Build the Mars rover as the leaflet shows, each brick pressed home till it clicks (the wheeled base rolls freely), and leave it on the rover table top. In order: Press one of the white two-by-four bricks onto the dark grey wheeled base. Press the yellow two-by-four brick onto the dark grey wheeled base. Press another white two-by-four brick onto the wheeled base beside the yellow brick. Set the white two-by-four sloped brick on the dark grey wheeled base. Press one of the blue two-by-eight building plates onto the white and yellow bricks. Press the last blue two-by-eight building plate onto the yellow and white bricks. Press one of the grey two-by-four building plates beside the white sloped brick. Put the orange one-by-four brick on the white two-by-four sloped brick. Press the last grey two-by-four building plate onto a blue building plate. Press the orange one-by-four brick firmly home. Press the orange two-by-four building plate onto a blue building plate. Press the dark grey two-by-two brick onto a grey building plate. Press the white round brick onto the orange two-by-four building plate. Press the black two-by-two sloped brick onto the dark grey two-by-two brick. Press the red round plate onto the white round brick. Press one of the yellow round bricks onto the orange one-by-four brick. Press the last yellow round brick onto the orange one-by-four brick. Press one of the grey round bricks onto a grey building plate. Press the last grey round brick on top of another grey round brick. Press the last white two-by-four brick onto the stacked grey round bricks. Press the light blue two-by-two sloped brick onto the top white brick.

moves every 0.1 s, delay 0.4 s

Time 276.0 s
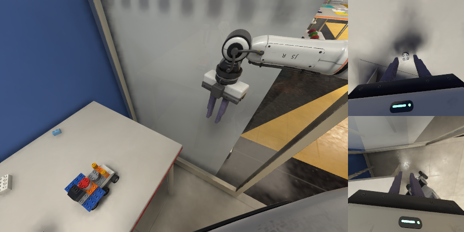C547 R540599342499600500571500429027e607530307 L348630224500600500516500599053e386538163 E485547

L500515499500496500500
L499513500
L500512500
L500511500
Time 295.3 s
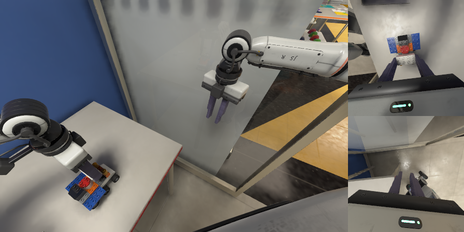C547 R540599342499600500571500429027e607532307 L433615296500600501413500550063e376541247 E485547

hold
hold
L499502499500499500513
hold
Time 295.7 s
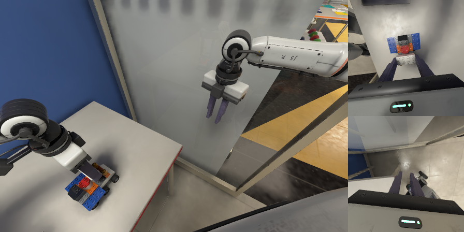C547 R540599342499600500571500429027e607532307 L433615295500600501413500550063e376541246 E485547

hold
L500502500499500501500
hold
L500491500
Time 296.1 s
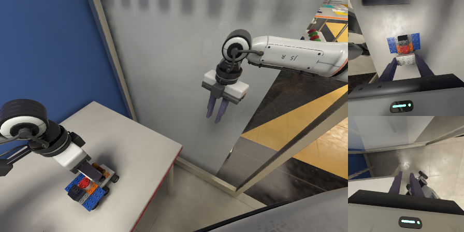C547 R540599342499600500571500429027e607532307 L433615295501600501413500549063e376541246 E485547

L499479500500500500478
L494470497
L486466493
L473472487
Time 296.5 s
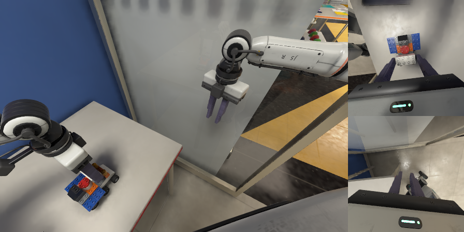C547 R540599342499600500571500429027e607532307 L433615295500600500413500549076e376541247 E485547

L462483482
L458493479
L458498480
L463500482
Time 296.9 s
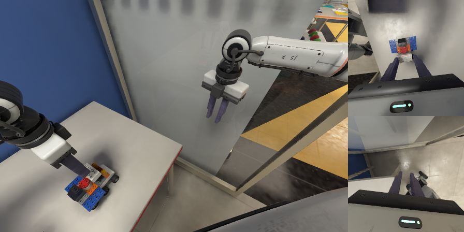C547 R540599342499600500571500429027e607532307 L428602293500600500413500549054e374537243 E485547

L470500485
L481501491
hold
L499500500500500500500
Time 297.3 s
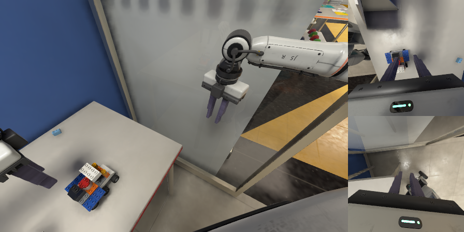C547 R540599342499600500571500429027e607532307 L411599285500600500413500549054e369536224 E485547

hold
hold
B500500495
B500500484
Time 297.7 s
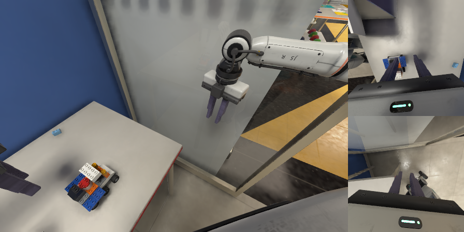C547 R540599342499600500571500429027e607532307 L404600281500600500413500549054e368536215 E485547

B500500470
R502500500 L501500501 B500500457
B500500445
L501500501 B500500436
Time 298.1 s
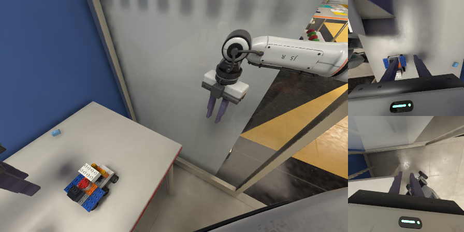C547 R540599342500600500571500429027e607532308 L404599281500600500413500549054e368536214 E485547

B500500430
B500500427
B500500427
B500500431
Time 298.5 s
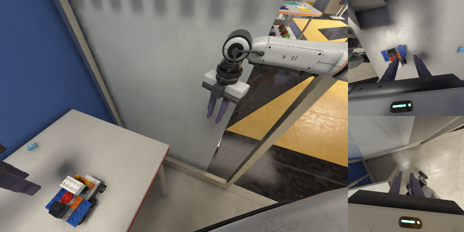C547 R541599342500600500571500429027e605532309 L404599282500600500413500549054e368536212 E485547

B500500437
B500500445
B500500456
B500500470
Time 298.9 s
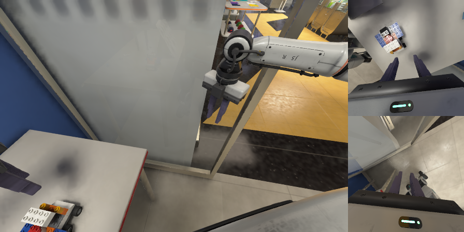C547 R541599342499600500571500429027e605532309 L404599282500600500413500549054e368536212 E485547

L499500499 B500500484
R498500500
L499500499
hold
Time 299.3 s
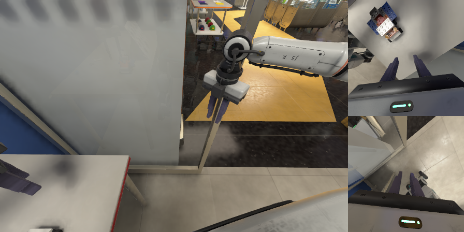C547 R541599342499600500571501429027e607532308 L404599282500600500413500549054e368536214 E485547

hold
hold
L487500497500505500500
L473500493499510500500
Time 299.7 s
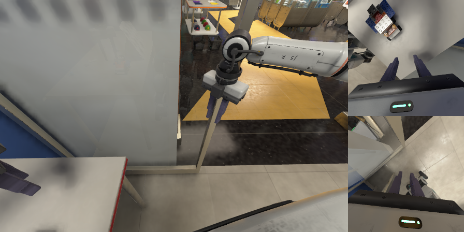C547 R540599342499600500571500429027e608532307 L404599281500600500413500549054e368536215 E485547

L462500490499513501500
L456500489499515501500
L452500487499517501500
L450500487499518501500
L449500487499518502500
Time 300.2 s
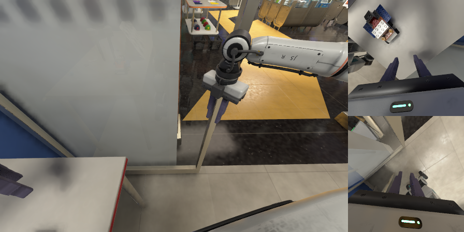C547 R540599342499600500571500429027e607532307 L398599280500600500417500556054e368536211 E485547

L449500488499518502500
L450500488499518502500
L450501488499519502500
L450502488500519502500
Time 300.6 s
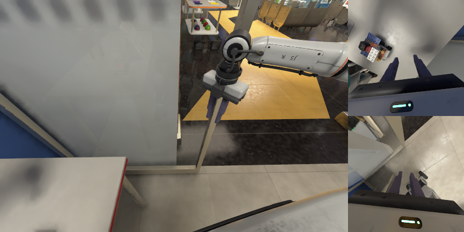C547 R540599342499600500571500429027e607532307 L378599275499600498433501574054e369536201 E485547

L450504488500518502500
L450507487500518502500
L451511488500518503500
L453517489500518503500
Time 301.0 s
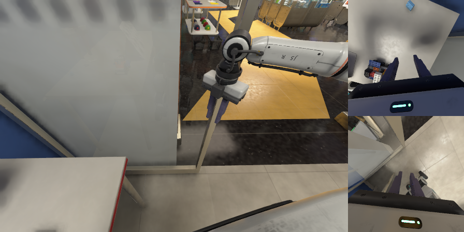C547 R540599342499600500571500429027e607532307 L356600269497600498456501590054e370536196 E485547

L455522490500518502500
L458527491500518502500
L461532492500518503500
L466536493500518503500
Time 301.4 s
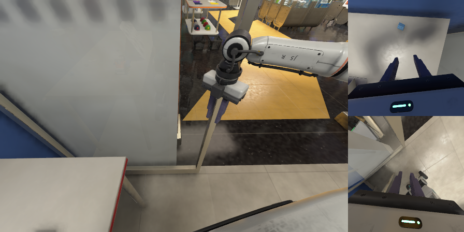C547 R540599342499600500571500429027e607532307 L334603263495600499481500598054e370536196 E485547

L470537494500517502500
L477534496500515502500e498506519
L483528498501512502500
L491515500501507502500
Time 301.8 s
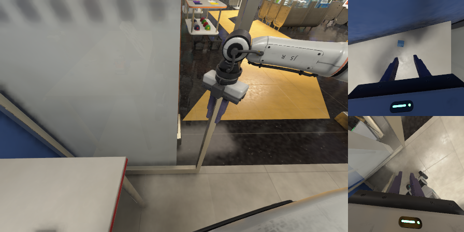C547 R540599342499600500571500429027e607532307 L316614259493600501508500600054e369538201 E485547

hold
hold
hold
hold
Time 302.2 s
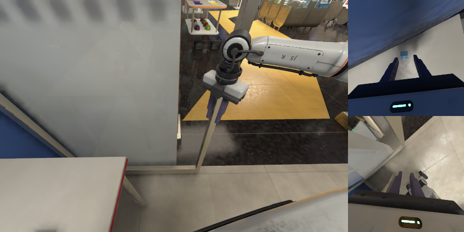C547 R540599342499600500571500429027e607532307 L305628257491600503530500595054e368541210 E485547

L499508498500499500500
L499514495
L499516496500499500500
L500514499
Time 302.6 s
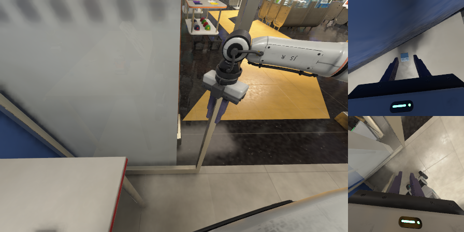C547 R540599342499600500571500429027e607532307 L304630256490599503532500595054e368542210 E485547

L500513500
L500512500
L500507500
L500502500
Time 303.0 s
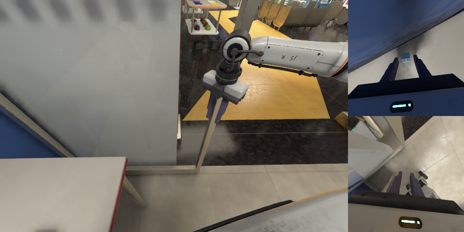C547 R540599342499600500571500429027e607532307 L304634255490599503531500595054e368543211 E485547

L500500500
L500500500500500500460
L500500500500500500460
L500500500500500500460
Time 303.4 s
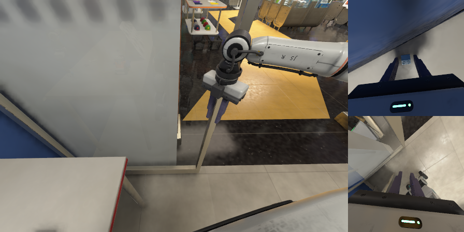C547 R540599342500600500571500429027e607532307 L304639255490599503531500595054e369545213 E485547

hold
L500500500500500500463
hold
L500496500
L500489500
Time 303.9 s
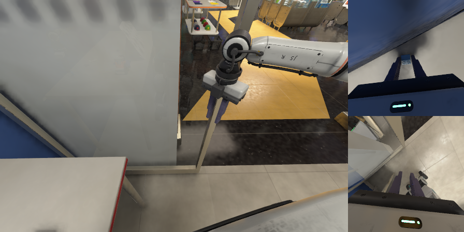C547 R540599342499600500571500429027e607532307 L304639255490599503531500595031e369545213 E485547

L500484500
L500483500
L500487500
L500494500
hold
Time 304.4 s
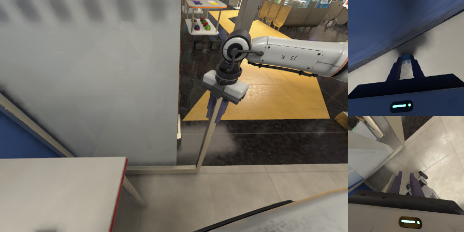C547 R540599342500600500571500429027e607532307 L304637255490599503531500595031e368544212 E485547

L500500500
hold
L503493501500502500500
L509483503500504499500
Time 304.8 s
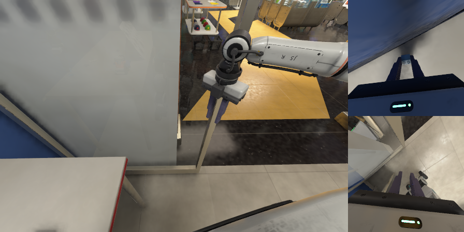C547 R540599342499600500571500429027e607532307 L304632255490599503531500595031e368542210 E485547

L516472504500506499500
L524465506499508499500
L530462507499510498500
L535463509499510498500
L539467510499510498500
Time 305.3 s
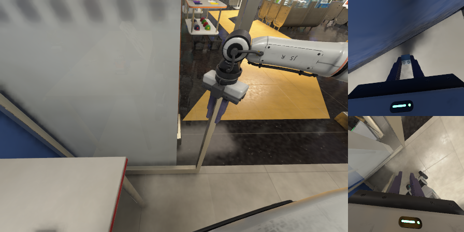C547 R540599342500600500571500429027e607532307 L306628256490599504533500594031e368541207 E485547

L543472511499510498500
L546477512499511497500
L549482513499511497500
L550488513499510498500
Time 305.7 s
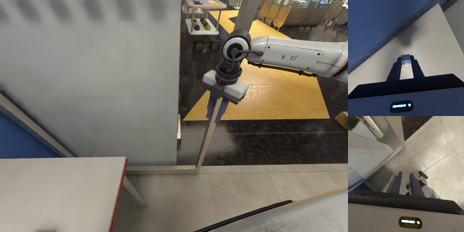C547 R540599342500600500571500429027e607532307 L318612259492600504546500589031e370537197 E485547

L551493513499510498500
L552496514499511497500
L553499514499511497500
L553501514498511498500
